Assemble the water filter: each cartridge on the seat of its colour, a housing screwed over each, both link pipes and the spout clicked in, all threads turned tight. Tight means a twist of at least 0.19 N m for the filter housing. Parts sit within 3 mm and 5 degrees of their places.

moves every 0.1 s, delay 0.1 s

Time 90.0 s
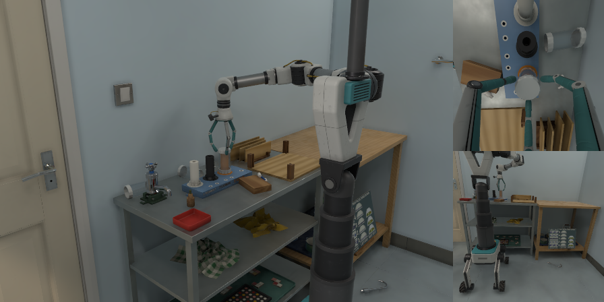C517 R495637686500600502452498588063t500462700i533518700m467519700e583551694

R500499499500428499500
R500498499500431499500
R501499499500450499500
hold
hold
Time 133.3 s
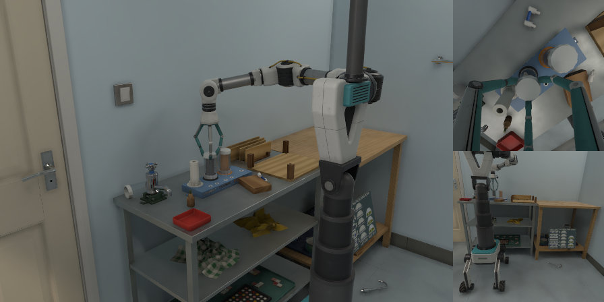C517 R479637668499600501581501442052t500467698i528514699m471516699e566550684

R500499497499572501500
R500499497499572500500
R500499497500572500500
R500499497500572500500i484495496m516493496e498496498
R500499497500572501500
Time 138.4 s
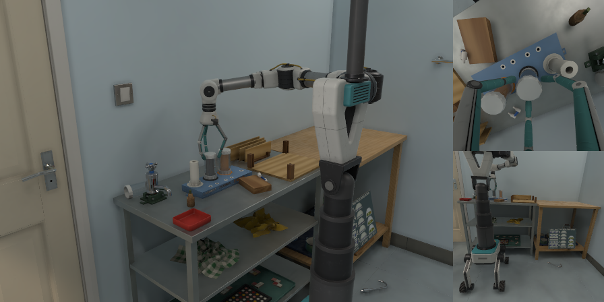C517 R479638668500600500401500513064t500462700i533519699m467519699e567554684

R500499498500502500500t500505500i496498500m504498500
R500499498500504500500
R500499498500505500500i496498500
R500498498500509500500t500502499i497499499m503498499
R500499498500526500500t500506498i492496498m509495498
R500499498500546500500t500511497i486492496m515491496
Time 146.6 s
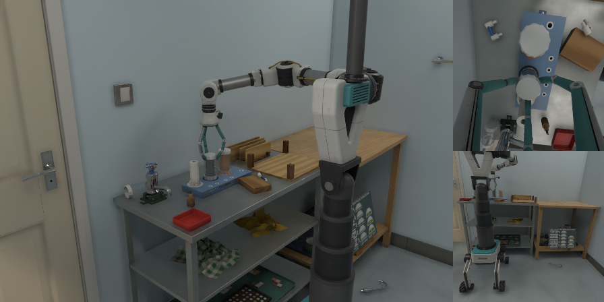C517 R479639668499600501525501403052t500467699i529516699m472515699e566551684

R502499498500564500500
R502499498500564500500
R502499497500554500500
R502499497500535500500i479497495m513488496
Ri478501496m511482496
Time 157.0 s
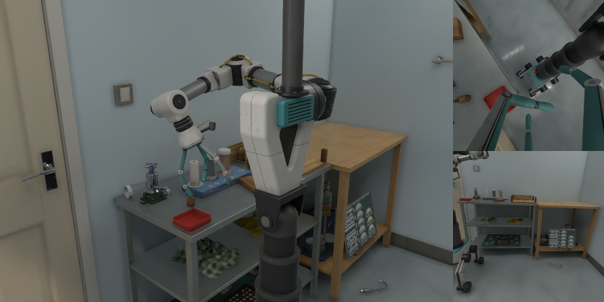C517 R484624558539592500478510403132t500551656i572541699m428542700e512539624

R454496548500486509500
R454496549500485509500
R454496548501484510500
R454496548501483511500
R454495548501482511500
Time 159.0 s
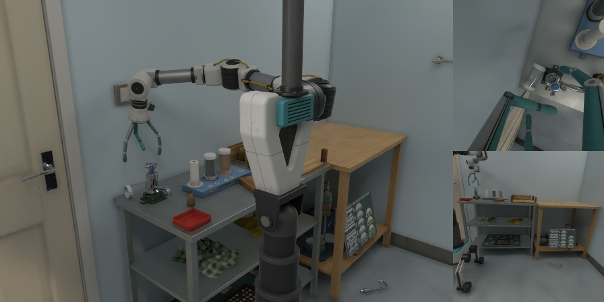C517 R405622639484596523555528421133t500553654i572541699m428542700e505545619

R493503506502498501500
hold
hold
hold
hold
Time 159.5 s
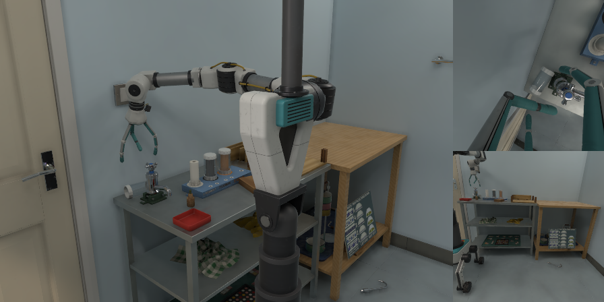C517 R402624642482595524557530424133t500553654i572541699m428542700e504546618

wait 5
R500498497
hold
hold
R499505500
R497511502
R495519504
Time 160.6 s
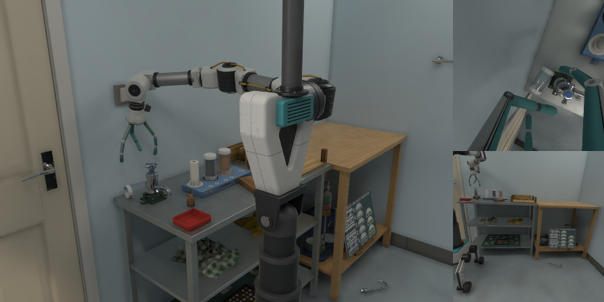C517 R402624642482595524557530423133t500553654i572541699m428542700e503547618

R493524505500501501500
R495528504
R497529502
R499532500500500500500
R500534499
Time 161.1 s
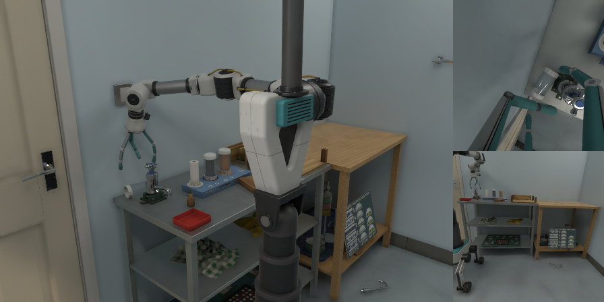C517 R400635644482595524556530423133t500553654i572541699m428542700e501554616

R500536498
R501535499
R501534498
R501531498
R501525498
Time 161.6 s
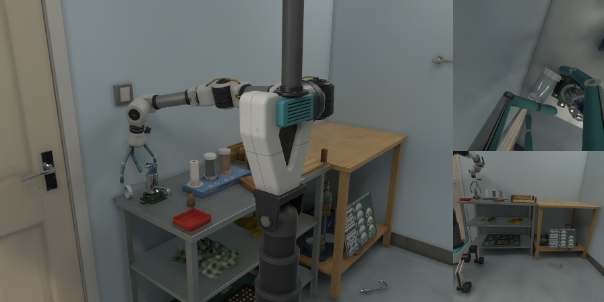C517 R399650644482595524556530423133t500553654i572541699m428542700e499562614

R500518498
hold
R501504499
R501500499
hold
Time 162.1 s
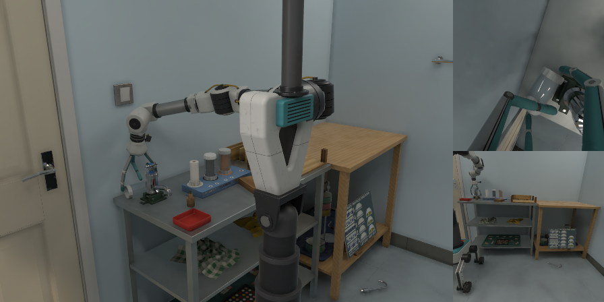C517 R399656644482595524556530423133t500553654i572541699m428542700e499565613

hold
Ri496498501m503498501
Ri494497501m505497501
Rm505497501
Ri495497501m504497501
Ri495497501m504498501
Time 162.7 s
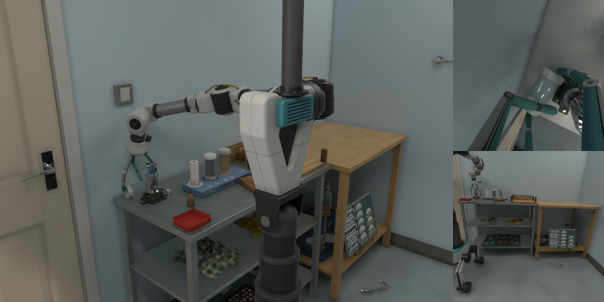C517 R399657644482595524556530423125t500553654i566538700m433539701e499565613

Rm503498500
hold
Ri498499500m501499500
Rm502499500
hold
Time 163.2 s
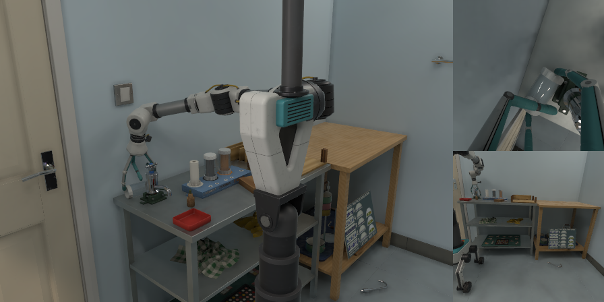C517 R399657644482595524556530423119t500553654i562536701m437536701e499565613

Ri498499500
Rm502499500
hold
hold
R503496501
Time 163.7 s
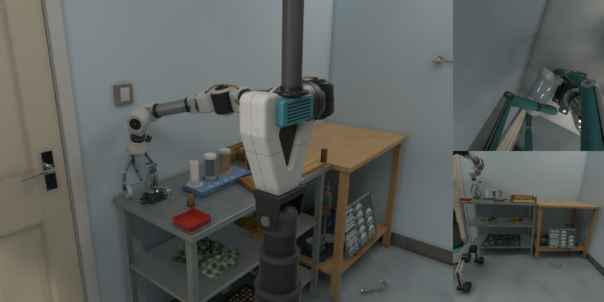C517 R399657644482595524556530423117t500553654i561535701m439535701e499565613

R506493504
R512492510
R517493514
R520496518
R522497519
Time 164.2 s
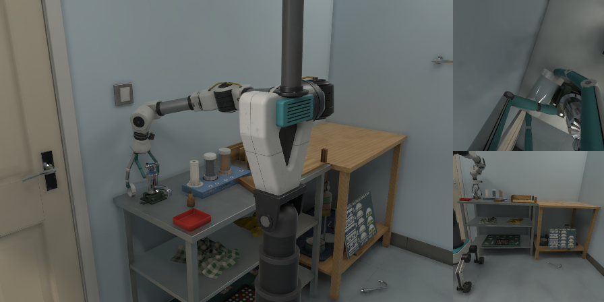C517 R404655649482595524556530423117t500553654i561535701m439535701e503564618

R523498520
R523498520
R523499520
R522499520
R522499520
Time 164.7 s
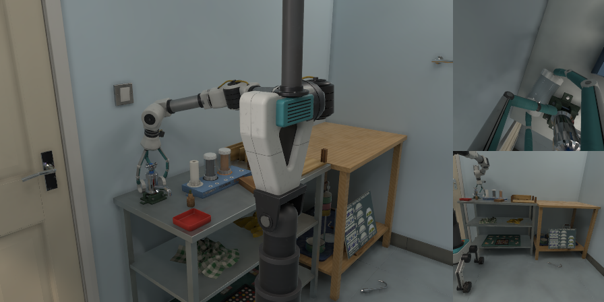C517 R413655658482595524556530423117t500553654i561535701m439535701e512563625

R522498520
R522498520
R522499519
R518501515
R513503511
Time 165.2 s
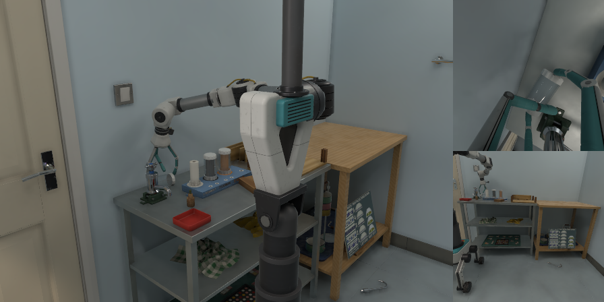C517 R422655666482595524556530423117t500553654i561535701m439535701e520562630

R509504506
R505503504
R503501501
R502500500
hold
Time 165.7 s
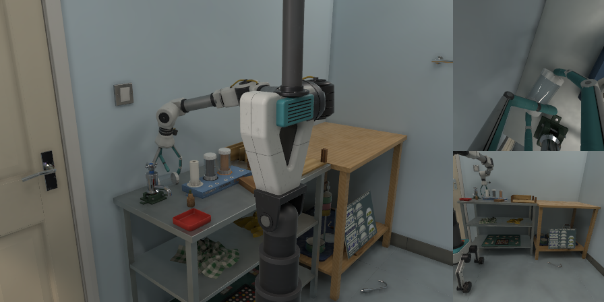C517 R424656669482595524556530423117t500553654i561535701m439535701e521563631

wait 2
Ri504503499m496502499
Ri505503499m495503499
hold
Ri503502500m497502500
Ri502501500m498502500
Ri502501500m498501500
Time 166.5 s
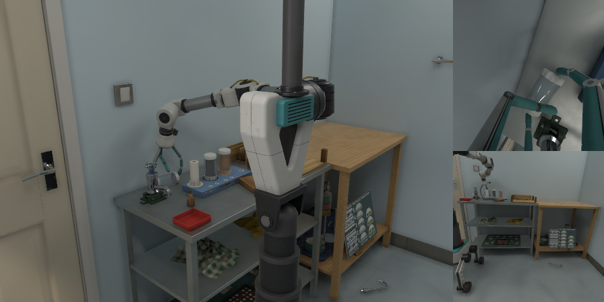C517 R424657669482595524556530423127t500553654i568539700m432539700e521563631

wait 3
R500492498
R500484498
R500470498m500500499
R501460499
R500460499
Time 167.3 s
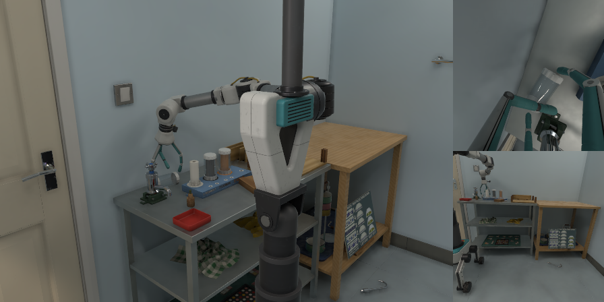C517 R424649669482595524556530423127t500553654i568539700m432539699e523559632

R501469498
R500481498
hold
hold
hold
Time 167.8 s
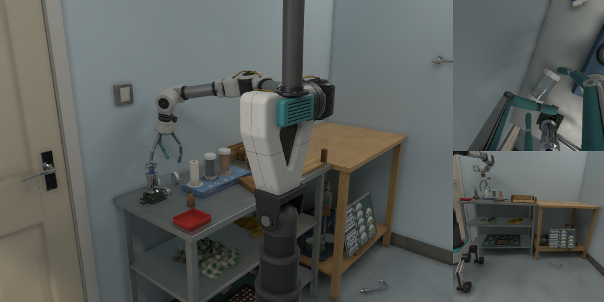C517 R424641669482595524556530423127t500553654i568539700m432539699e524555632

hold
R504501499498506501500t500476521i470483499m530483500
R508503499496514502500t500414544i472484499m528484500
R514507501493527504500t500410541
R519510501490539506500
R521512502487550507500t500474503
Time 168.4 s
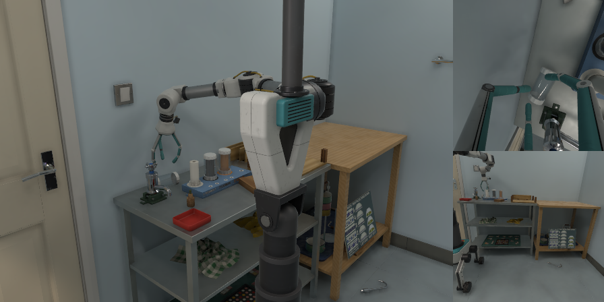C517 R427643669484596522540527412070t500469699i540523699m459523699e526556633

R522512502486556507500
R521512503486559506500e503507501
R521511502487560505500
R522511502488558504500
R522511502489555503500
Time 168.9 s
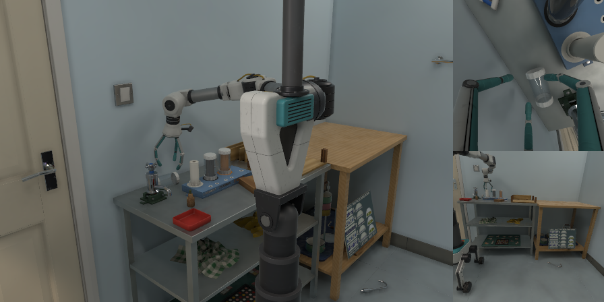C517 R436649670490598514461509408079t500454699i540523699m460523699e528559635

R519510502492544502500
R515508501494532500500
R510505500497518500500
hold
hold
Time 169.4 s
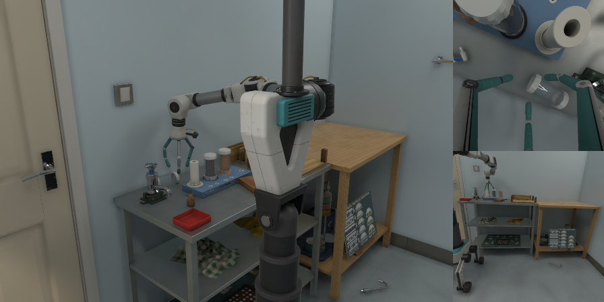C517 R443653671494599508421500439079t500454699i540523699m460523699e531561636

hold
R500498498
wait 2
R499505499
R499512500
R498521501
R498526502500501500500
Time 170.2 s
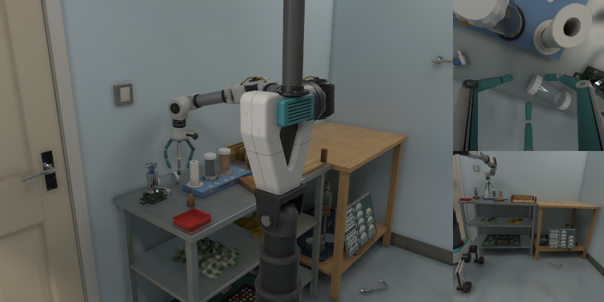C517 R443655671494599508420500440079t500454699i540523699m460523699e530563635

R498524501
R498518500
R500510499
hold
hold
